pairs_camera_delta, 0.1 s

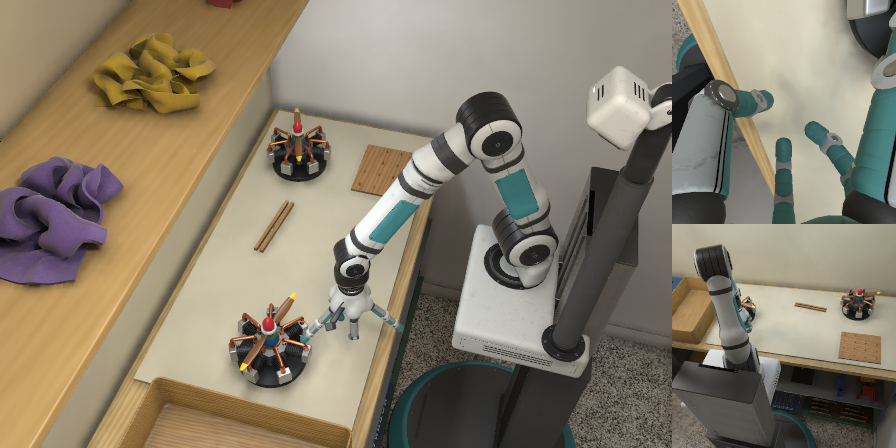R 34 240 1656, 0 67 74, -13 -73 67, 44, tips 0 -30 146, 114 -37 128, 18 24 146, -18 24 146, -113 -37 129. Base. Camera 1487, 0 -67 -74

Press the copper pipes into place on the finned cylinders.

position x=+1 y=-4 z=+3 rotation rx=+0.0 ry=-0.1 rz=+0.0 grip=+1 index index_x=+1 index_y=-1 index_z=-1 middle middle_x=+0 middle_y=+0 middle_z=+0 ring ring_x=+0 ring_y=+0 ring_z=+0 little little_x=+0 little_y=+0 little_z=+0 | base forward=+0 left=+0 turn_left=+0.0
